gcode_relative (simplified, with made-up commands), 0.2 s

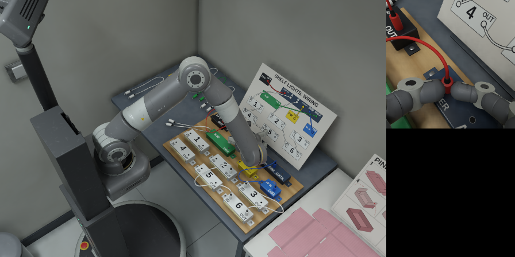R 612 -149 881, 50 61 -62, 77 -64 -1, 5, tips 0 -19 159, 30 94 176, 0 10 161, -30 94 176. Base. Camera -218 -824 2187, 40 51 -76, 78 -62 0

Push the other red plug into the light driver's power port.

G91 G1 X-0.8 Y-0.8 Z3.5 A0.0 B0.0 C0.0 S0.0
M100 (thumb) 0.0 -7.8 5.8
M100 (middle) 0.0 12.5 10.0
